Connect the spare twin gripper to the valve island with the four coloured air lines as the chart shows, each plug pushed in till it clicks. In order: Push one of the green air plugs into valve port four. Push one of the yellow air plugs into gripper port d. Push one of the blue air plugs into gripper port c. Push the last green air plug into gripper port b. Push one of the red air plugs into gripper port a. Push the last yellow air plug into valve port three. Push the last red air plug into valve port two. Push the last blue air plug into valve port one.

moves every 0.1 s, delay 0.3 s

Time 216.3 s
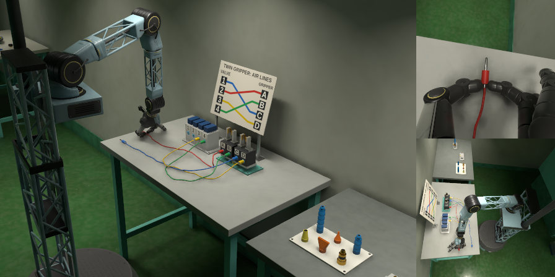C525 R406780882473585544573488568008t500482658i530614665m500513660r470615665e421608824

R506485492503507499500
R510482487505510499500t500509495i500496502m500487492r500497502
R512482484507513499500i500496502m500486492r500495503
R515484482508515498500t500509495i500496502m500485491r500494504
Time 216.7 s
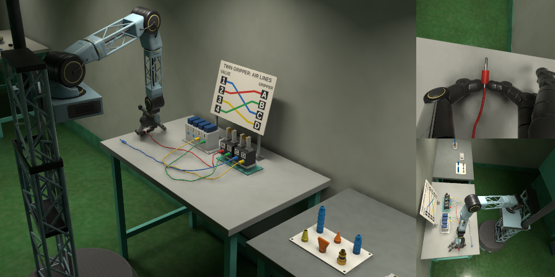C525 R407778881474585546574487566008t500482658i530609669m500513660r470613667e421606823

R516487481508517496500
R517490480508518495500t500510494i500497502m500484490r500495503
R518492480507518495500t500511494i500496502m500483490
R518495479506518495500t500512493i500496502m500482489r500496502e489505510
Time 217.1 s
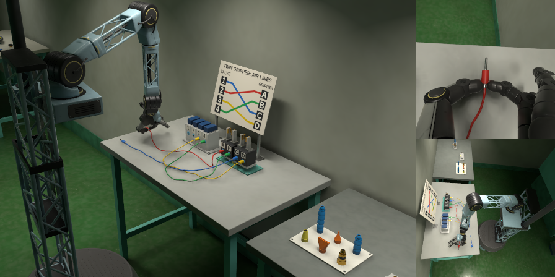C525 R411770875484581557584480551008t500482658i530605671m500513661r470608669e418599822

R519497480505518494500i500496502m500481488r500496502e488507511
R518498480504518493500
R520498481503518492500t500513493i500496502m500480488r500495502
R521499481502518492500
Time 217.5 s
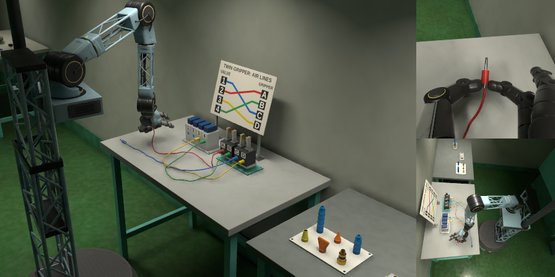C525 R419766867505575566592471526008t500482658i530601673m500513661r470603672e414599825

R521499482501518493500i500497502r500495502
R521500483499519493500
R521500484498519493500
R521501484497519493500e481505513
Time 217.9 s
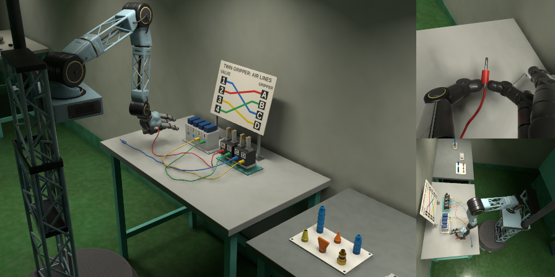C525 R428765859529570565592461501008t500482659i530597675m500513661r470598675e411602829

R521501485496519494500e479504513
R522501485495519495500
R521500486495519495500
R521501487494518495500
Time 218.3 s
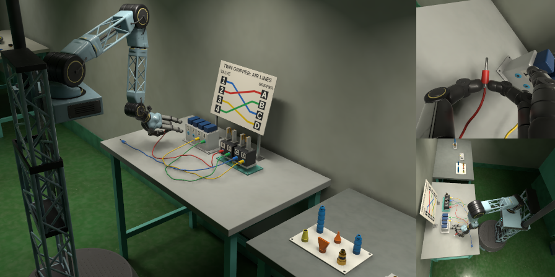C525 R438765852551568553586453479008t500482659i530595676m500513661r470595676e406604832

R521501488493518496500
R521502489493519497500
R521502489493519498500
R521502489493519499500
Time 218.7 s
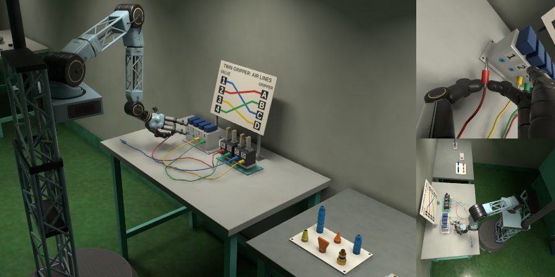C525 R446765846565567536576446463008t500482659i530595676m500513661r470595676e400604836

R520502491493518499500
R517503493494516499500
R513503495495513500500
R509502497496509501500e494505504
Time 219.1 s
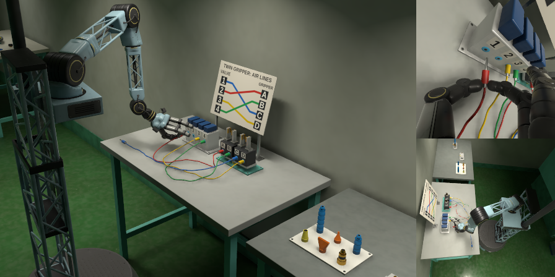C525 R457766839574567509561439449008t500482659i530595676m500513661r470595676e394605839

R506502499497505501500
R503501500499503500500
hold
R500500500500500500500
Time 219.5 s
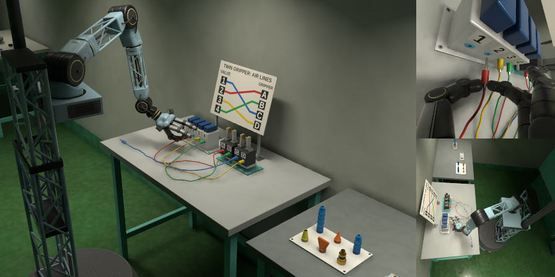C525 R463767836574566490551435443008t500482659i530595676m500513661r470595676e391607840

hold
hold
hold
hold
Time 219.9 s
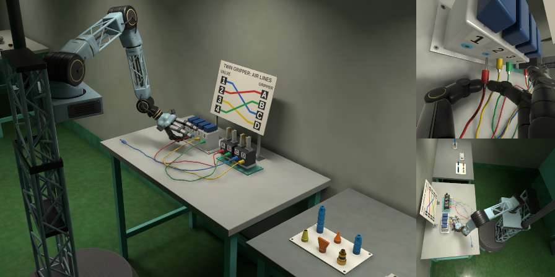C525 R464767836574566488549435443008t500482659i530595676m500513661r470595676e391607841

Rt500516490m500477484
R501499500499500501500t500517489m500474482
R503499501498500502500t500518488m500473481
R504499502t500519488m500472481
R505500503499500501500i500499500
R504500504
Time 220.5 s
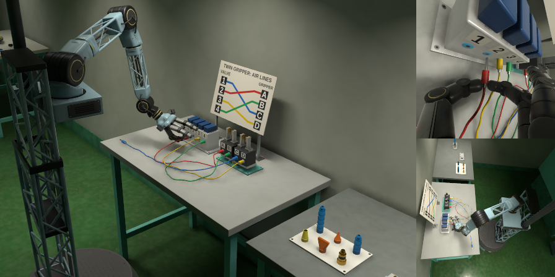C525 R464767836573567487550434443008t500482659i530595676m500513661r470595676e391607841

R505500504
R505500504
R505501503
R504500503
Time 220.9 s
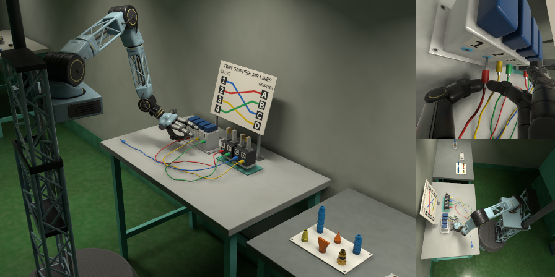C525 R465767837572568486551434444008t500482659i530594677m500513661r470595676e392607840

R503500502
R502500502
R502500501
hold
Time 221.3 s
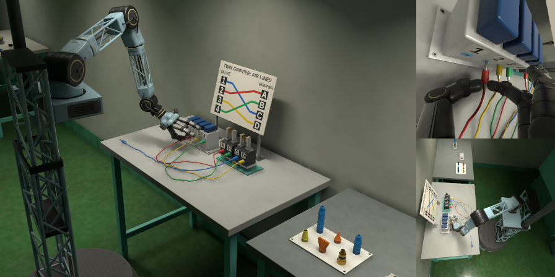C525 R467767838572568486551434444007t500482659i530594676m500513661r470595676e393607840

hold
R504500503502503498500
R506500505504506496500
R508500507505508495500
R509499506504508495500
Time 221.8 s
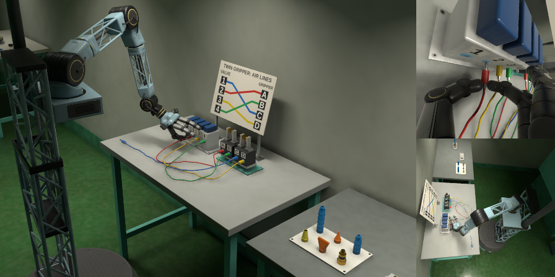C525 R467767839572568486551434444007t500482659i530594676m500513661r470595676e393607840

R511499507503505496500
R513500508
R513499508
R513500507
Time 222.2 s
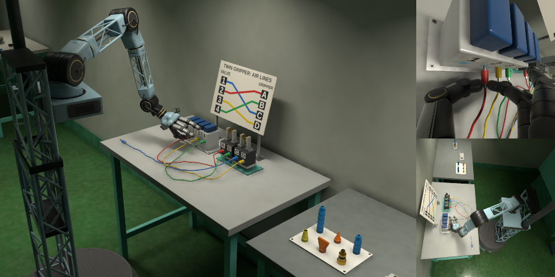C525 R469767841575564482541435436008t500482659i530594676m500513662r470595676e393610841

hold
hold
hold
hold
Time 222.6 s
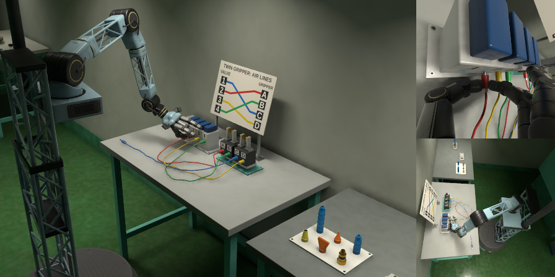C525 R471767843575564482540435435008t500483658i530594676m500514662r470595676e393611841

R508500503
R510500504
R512500506501501499500
R513500506
R512500506
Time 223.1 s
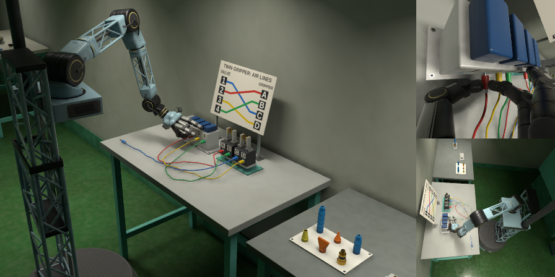C525 R472767843575564482540435435008t500483658i530594676m500514662r470595676e394611841

hold
hold
hold
R505499499
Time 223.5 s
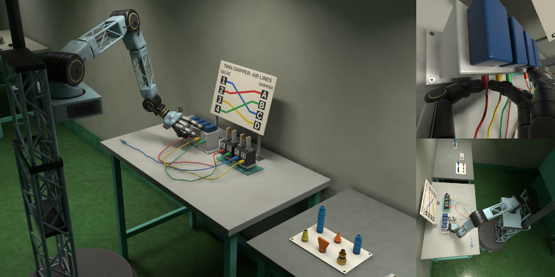C525 R473767844576563481537436433008t500484657i530595676m500514663r470595676e394612841

R501499496
R500500495
hold
hold
Rt500513492m500477484
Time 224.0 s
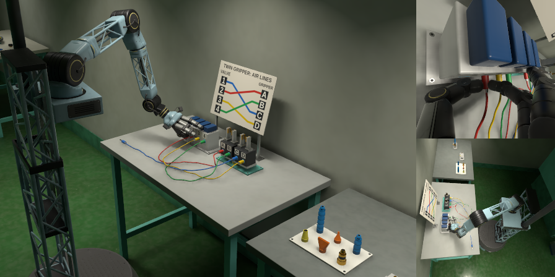C525 R473767844576563482537436433007t500484658i530594676m500514663r470595676e394612841

R502500496t500505498m500491496
Rt500499500m500501500
hold
Rt500499499m500502500
Rt500499499m500502500
